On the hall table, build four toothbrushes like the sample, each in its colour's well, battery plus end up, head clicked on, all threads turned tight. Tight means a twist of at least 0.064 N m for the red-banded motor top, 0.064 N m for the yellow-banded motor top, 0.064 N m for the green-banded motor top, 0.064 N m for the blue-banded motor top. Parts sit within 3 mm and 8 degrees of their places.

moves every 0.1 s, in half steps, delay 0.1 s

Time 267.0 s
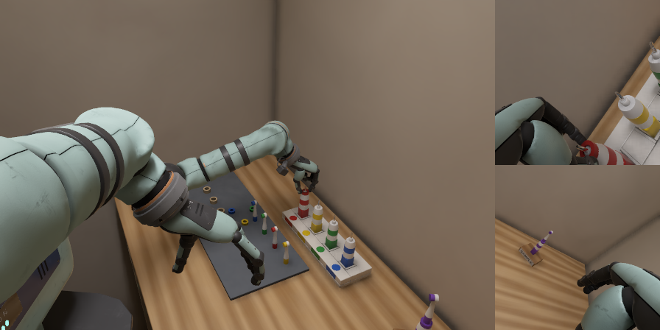C533 R489597338500600500599500490081t513490603i518589604m503590605e461530268 L539668475500600501403500475010t512478605i513448606m506462553e449639446

Lt500502500i500498500
Lt500505500i500493500m500500501
Lt500506500i500492500m500500502
Lt500504500i500494500m500502506
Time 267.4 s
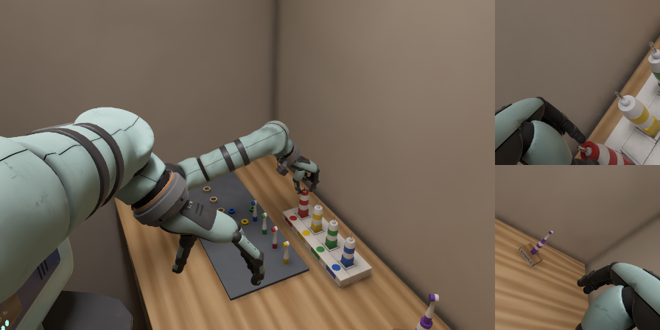C533 R489597338500600500599500490081t513490603i518589604m503590605e461530268 L539668475500600501403500475018t512482605i513442606m506462553e449639446

Lt501500500m500502506
L496484498t501500500m499501506
L494466499500498500500m499499504
L477460505500494500500
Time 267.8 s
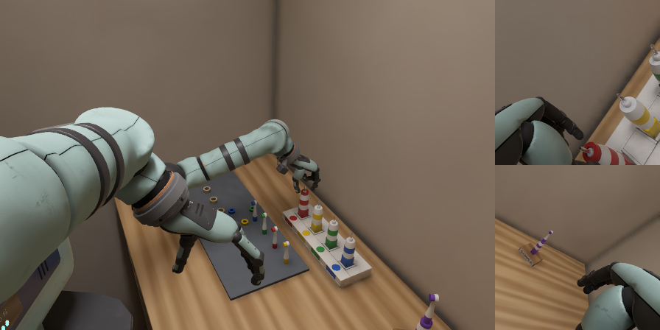C533 R489597338500600500599500490081t513490603i518589604m503590605e461530268 L539665475500600502403500474019t513483605i513439606m505464561e449638446

L446468515500492500500
L418480524500490500500m500500501
L406490528498488500500
L403502530498486500500e425520507
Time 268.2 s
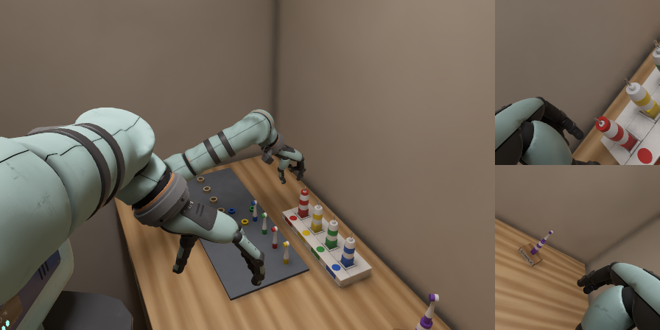C533 R489597338500600500599500490081t513490603i518589604m503590605e461530268 L523661480500600501406501467020t513483605i513439606m505463562e435641450

L407516531500486500500e426522499
L416536526500486502500e431524489
L431558520500486502500
L452572514500488500500
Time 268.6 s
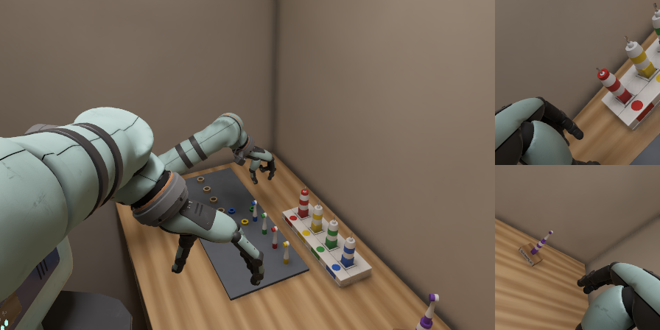C533 R489597337500600500599500490081t513490603i518589604m503590605e461530268 L506669486500600501410500457020t513483605i513439606m505464562e420646448

L471576508500488500500
L485566504500490500500
L492550501500494500500
L496528498
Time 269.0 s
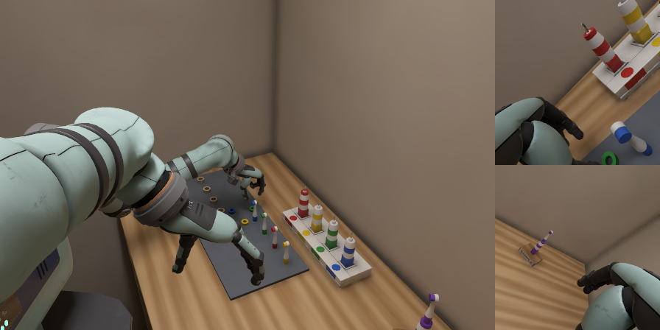C533 R489597338500600500599500490081t513490603i518589604m503590605e461530268 L502684487500600500413500451020t513483605i513439606m505464562e417650443

L498508498
L498498498
hold
hold
L498506498
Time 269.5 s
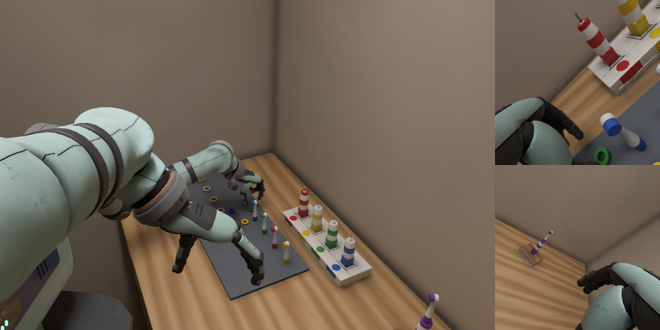C533 R489597338500600500599500490081t513490603i518589604m503590605e461530268 L502686487500600500413500451020t513483605i513439606m505464562e417651442

L500516498500498500500
L500524498
L498528498500500500500t500497500i500504500
L496520498t500495500i500507500
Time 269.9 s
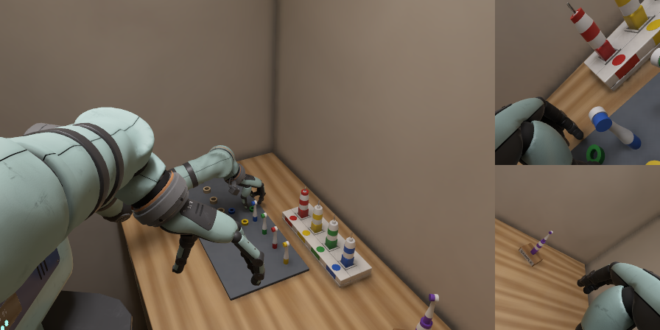C533 R489597338500600500599500490081t513490603i518589604m503590605e461530268 L502691487500600500413500450019t513483605i513439606m505464562e417652441

L498510498
Lt499495500i500507500
Lt499496500i500507500
Lt500496500i501508499
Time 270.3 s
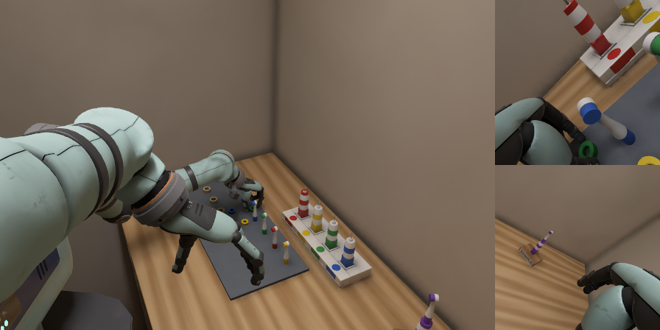C533 R489597337500600500599500490081t513490603i518589604m503590605e461530268 L502693487500600500413500450010t513477605i513446606m505463562e417652441

Lt500498500i501507499
Lt501496499i501507498
Lt501491498i501510497m500500498
Lt501488496i502513495m500500497
Li502512496
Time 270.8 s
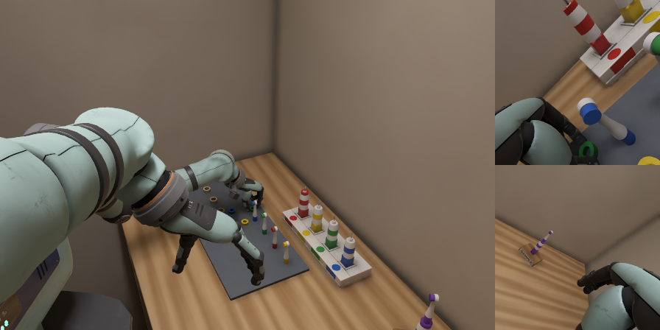C533 R489597338500600500599500490081t513490603i518589604m503590605e461530268 L502693487500600500413500450008t513477605i513449606m505463561e417652441

Lt501487496i502513496m500500497
Lt501488497i502512496
L498494500m500500497
L498478498
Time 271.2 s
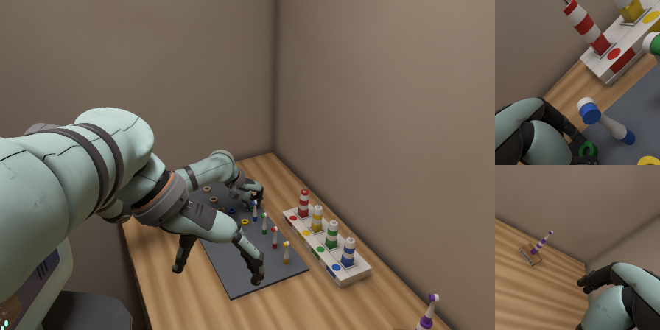C533 R489597337500600500599500490081t513490603i518589604m503590605e461530268 L502693487500600500413500450008t513477604i513450606m505463558e417652441

L500456496500502500500
L507432489500506500500m500500498
L518414482500508500500
L534412470500508500500e532486516
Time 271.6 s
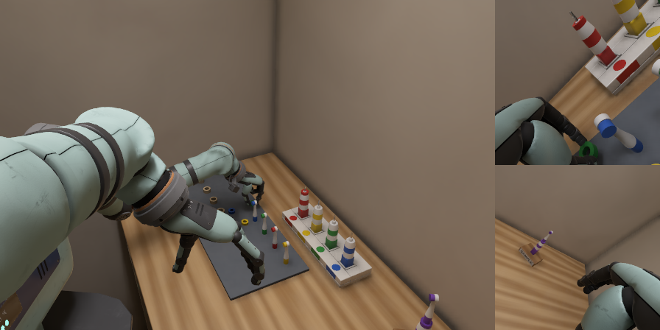C533 R489597338500600500599500490081t513490603i518589604m503590605e461530268 L504682486500600500412500453008t513477604i513450606m505463556e418649444

L548420456500510500500m500500498e547490510
L559434445500510500500
L566446440500510500500
L570456438500510500500
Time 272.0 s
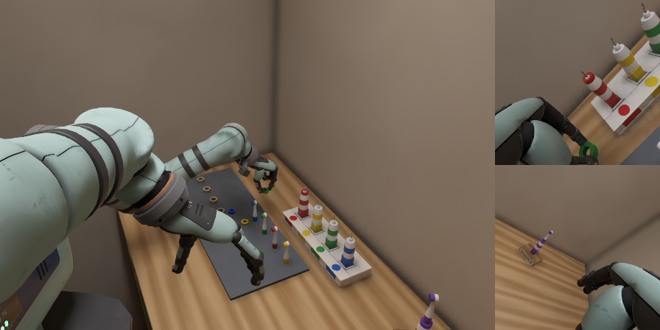C533 R489597337500600500599500490081t513490603i518589604m503590605e461530268 L515667476500600501409500459008t513477604i513450606m505463554e430647445

L573466435498510500500
L573474433498508500500
L575480431500508498500
L577486431500510498500
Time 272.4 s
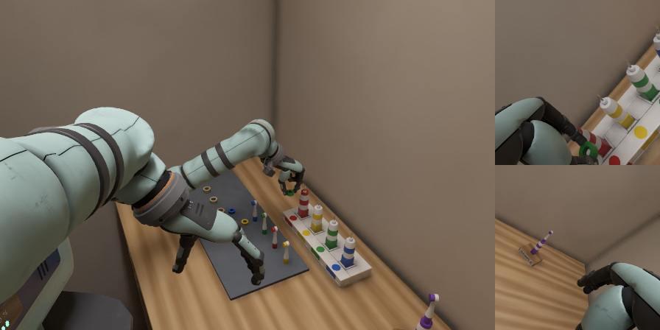C533 R489597338500600500599500490081t513490603i518589604m503590605e461530268 L532661462499600500406499465008t513477604i513450606m505463553e445645442

L575490433500510500500
L569492436500510500500
L559494445500508498500
L541500461
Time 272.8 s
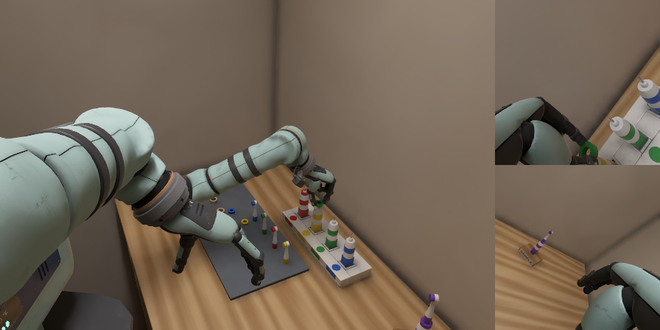C533 R489597337500600500599500490081t513490603i518589604m503590605e461530268 L548659448499600501404499472008t513477604i513450606m505463553e459641436

L523502475498504498500
L510500487
L500498496
hold
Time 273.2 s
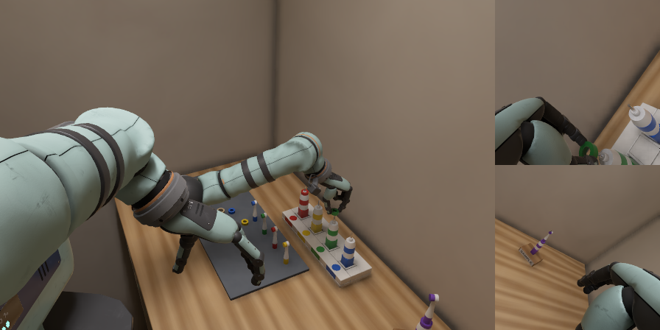C533 R489597338500600500599500490081t513490603i518589604m503590605e461530268 L553660443500600500403500475008t513477604i513450606m505463553e461640434

hold
L500500496502500498500
L500508496504500499500
L499516496
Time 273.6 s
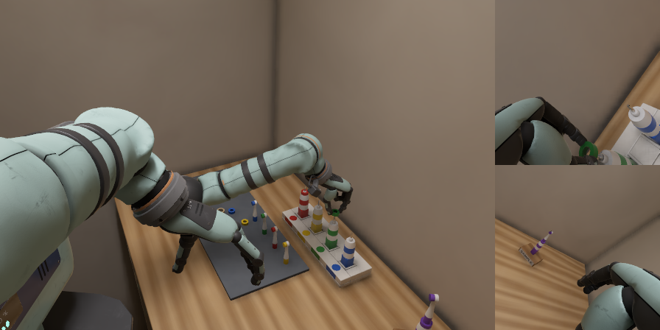C533 R489597337500600500599500490081t513490603i518589604m503590605e461530268 L554662443500600501403501475008t513477604i513450606m505463553e461641434

L498522498
L498520500
L498514500
L498510498
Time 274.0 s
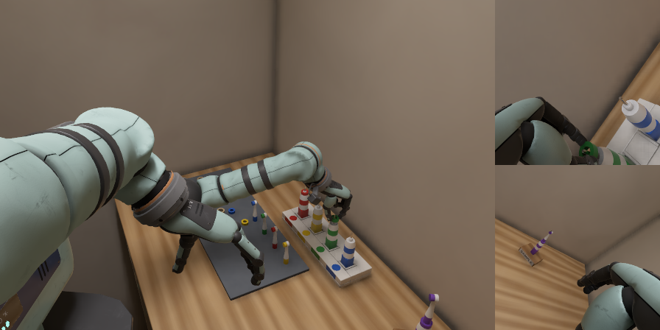C533 R489597338500600500599500490081t513490603i518589604m503590605e461530268 L554666443500600502403501475008t513477604i513450606m505463553e460642433

L496508498
hold
L498498498
hold
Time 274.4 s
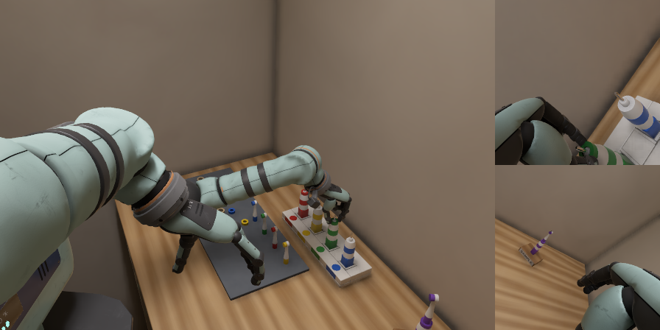C533 R489597337500600500599500490081t513490603i518589604m503590605e461530268 L554668443500600502403501475008t513477604i513450606m505463553e459642433

hold
L498494498t501490498i501509498m500499499
Lt500497499i500503499m500499500
Lt500501500i500500499m500501500
Lt500502500i500499500m500501501
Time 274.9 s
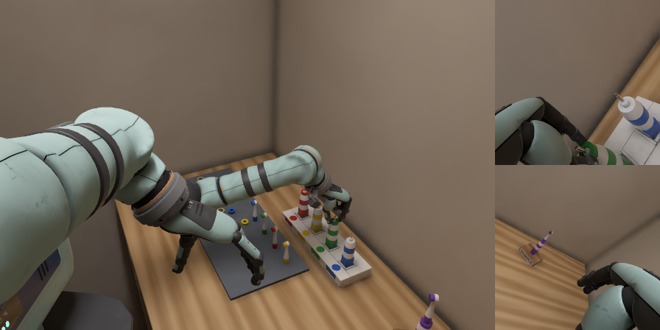C533 R489597338500600500599500490081t513490603i518589604m503590605e461530268 L554668443500600502403501475009t513477604i513449606m505462553e460642433

Lt500502500i500498500
Lt500502500i500498500
Lt500505500i499494500m500500501
Lt500506500i499491500m500500504
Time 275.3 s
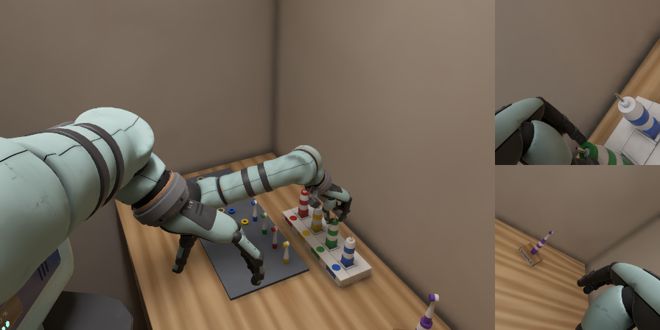C533 R489597338500600500599500490081t513490603i518589604m503590605e461530268 L554668443500600502403501475012t512480604i513447606m505463554e460642433

Lt500504500i500493500
Lt501500500i500497499m500502504
L496492498t500498500m500501503
L494478499500496498500t500499500i500499500m500500504
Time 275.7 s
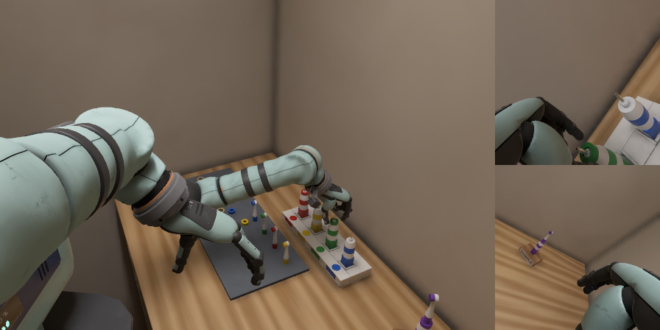C533 R489597338500600500599500490081t513490603i518589604m503590605e461530268 L554668443500600502403501475019t513484604i513440605m505464558e460642433

L488466502500492498500
L468466514500482500500
L444474525500474500500m500499501
L432482532500468500500
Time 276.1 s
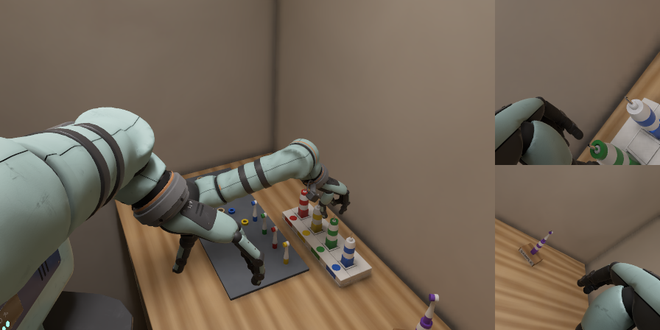C533 R489597337500600500599500490081t513490603i518589604m503590605e461530268 L549662445501600502406502465019t513483604i513438606m505464562e456644434

L427490533500464502500
L425494535500464502500
L425496535500464502500
L425496535500464500500
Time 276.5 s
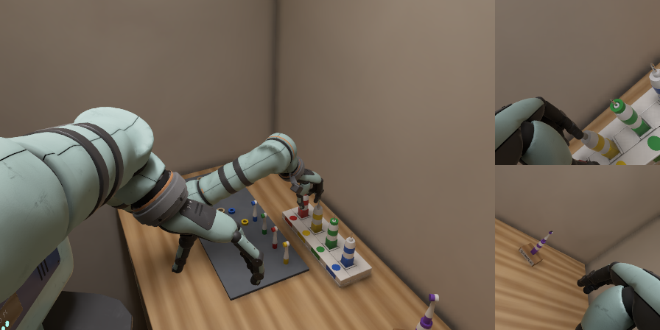C533 R489597338500600500599500490081t513490603i518589604m503590605e461530268 L534661453501600501419501442020t513483604i513438606m505463562e447650433

L425498535500464500500
L425498535500464502500
L425498535502464502500
L425502535502464502500
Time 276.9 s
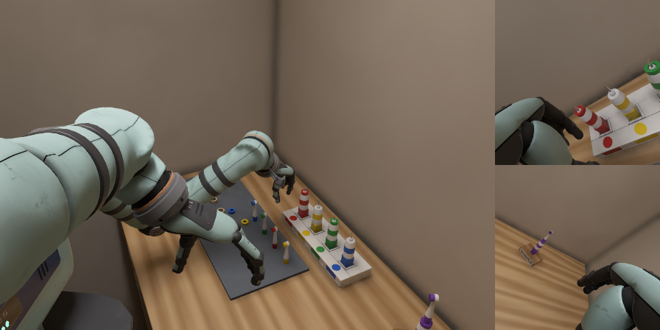C533 R489597338500600500599500490081t513490603i518589604m503590605e461530268 L518660461501600501437501422020t513483604i513438606m505463562e439655430

L425508535500464502500
L432522532500464502500
L438538528500464500500
L451556522500464500500
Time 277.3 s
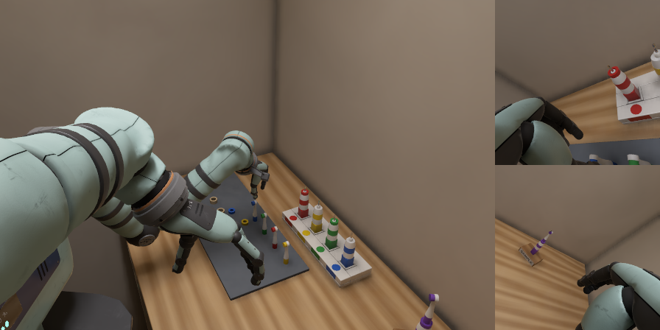C533 R489597337500600500599500490081t513490603i518589604m503590605e461530268 L503665468500600500460500408020t513483604i513438606m505463562e431659425

L464566516500466502500e469510486
L479564509502468502500e481506488
L487558504502472500500e492506487
L494546499500480500500e497504490
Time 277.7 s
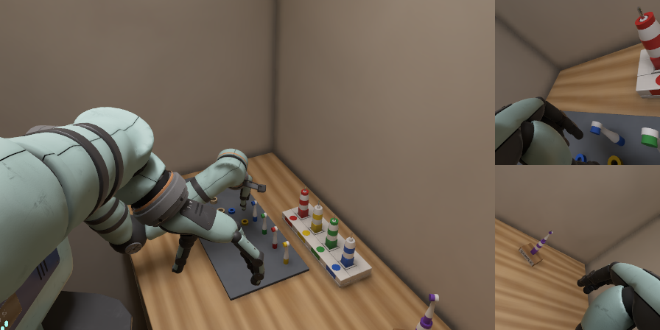C533 R489597338500600500599500490081t513490603i518589604m503590605e461530268 L496679472500600500485500401020t513483604i513438606m505463562e427661422

L496532498500488500500
L498514500500494498500
hold
hold
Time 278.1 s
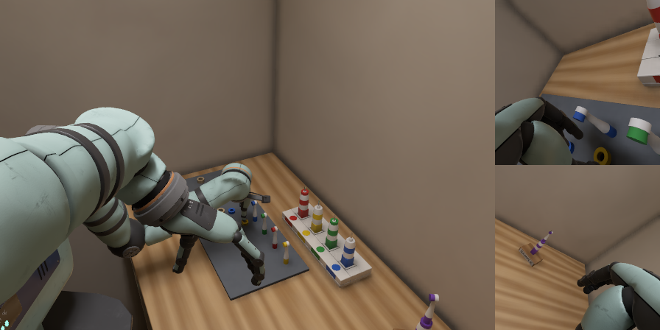C533 R489597337500600500599500490081t513490603i518589604m503590605e461530268 L496686472500600500493500400020t513483604i513438606m505463562e426661421

L498496498
L498498498
L498506498
L498516498
L498524498
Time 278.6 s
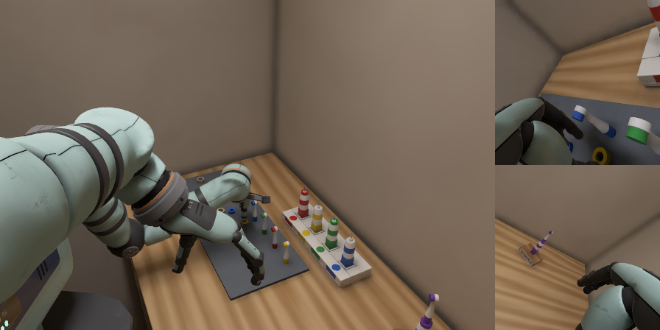C533 R489597337500600500599500490081t513490603i518589604m503590605e461530268 L496687472500600500493500400020t513483604i513438606m505463562e426661421

L498526498500500500500t500497500i500504500
L498520500t500495500i500506500
L498510500t500495500i500507500
L498502498t500495500i500507500
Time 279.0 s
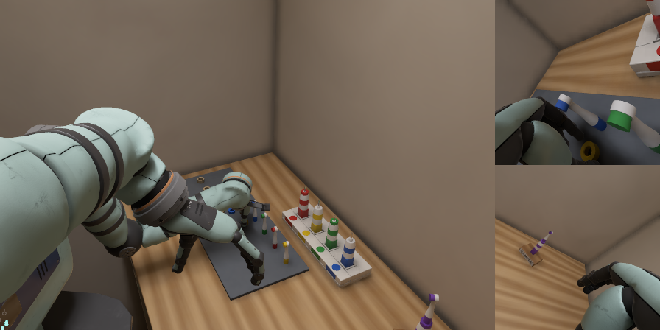C533 R489597338500600500599500490081t513490603i518589604m503590605e461530268 L496693472500600500493500400014t513480604i513442606m505463562e425661422

Lt500496500i501507500
Lt500496500i501508499
Lt500496500i501508499
Lt500497499
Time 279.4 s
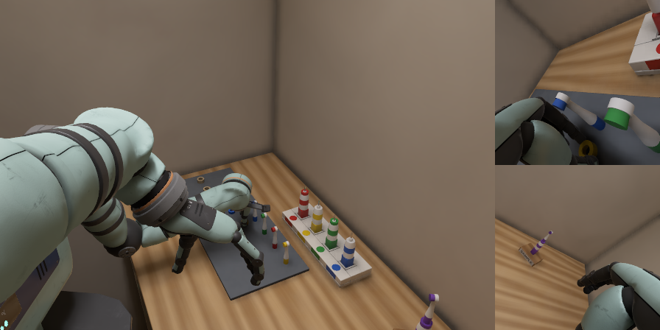C533 R489597337500600500599500490081t513490603i518589604m503590605e461530268 L496693472500600500493501400009t513476605i513447606m505463562e425661422

Lt501492498i502509497m500500498
Lt501489496i502512495m500500497
hold
Lt501487496i501513496m500500497
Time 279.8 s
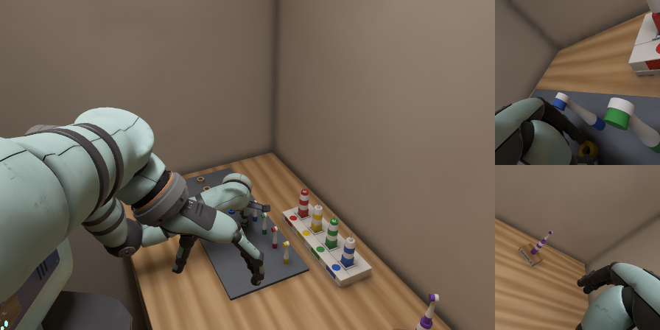C533 R489597338500600500599500490081t513490603i518589604m503590605e461530268 L496693472500600500493500400007t513476604i513449605m505463560e425661422

Li502512497
L498494498t501488497m500500497
L498482498500504500500
L498464500500510500500
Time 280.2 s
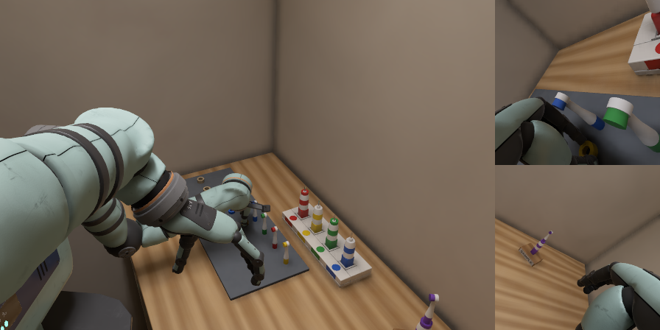C533 R489597337500600500599500490081t513490603i518589604m503590605e461530268 L496692472500600500492500400007t513476604i514449606m505463557e425661422

L498444500500518500500m500500498
L500430498500528500500e493492523
L502424496500532500500e494490530
L502422496500534500500m500500498e500488528
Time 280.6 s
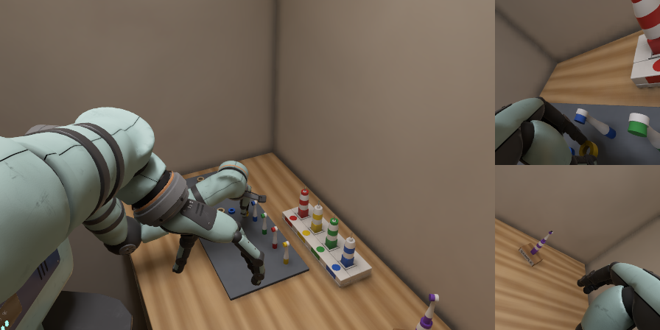C533 R489597337500600500599500490081t513490603i518589604m503590605e461530268 L496680472500600500476500403007t513476604i514449606m505463555e423660426

L506420497500536500500
L513422496500536500500
L530436490500534500500
L546450486500534500500
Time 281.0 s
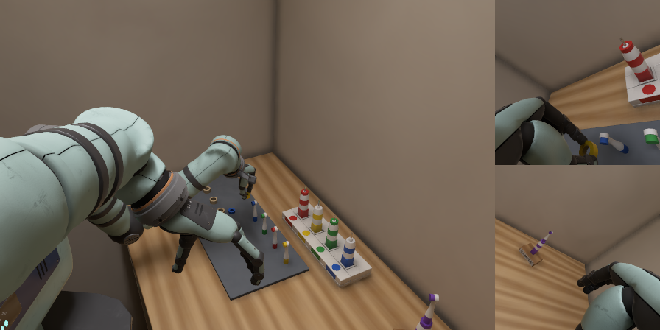C533 R489597338500600500599500490081t513490603i518589604m503590605e461530268 L499664471500600501451501413007t513476604i514449606m505463553e427657431

L559472483500534500500
L567490480500534500500
L571496479500534500500
L573496479498534498500t502488497m500499499
